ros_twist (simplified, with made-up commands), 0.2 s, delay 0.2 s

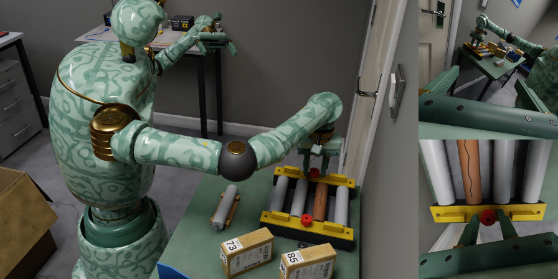R 651 -185 68, 0 1 -100, -99 15 0, 37. L 409 332 237, 25 -95 -17, -95 -28 17, 110. Base. Camera 358 -1017 760, 0 83 -56, 100 -3 -4

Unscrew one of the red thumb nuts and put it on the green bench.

right_twist: {linear: {x: -0.001, y: -0.003, z: -0.001}, angular: {x: 0.00, y: 0.00, z: 0.00}}
right_gripper: {position: 0.000}
left_twist: {linear: {x: 0.000, y: 0.000, z: 0.000}, angular: {x: 0.00, y: 0.00, z: 0.00}}
left_gripper: {position: 0.110}
cmd_vel: {linear: {x: 0.000, y: 0.000}, angular: {z: 0.00}}
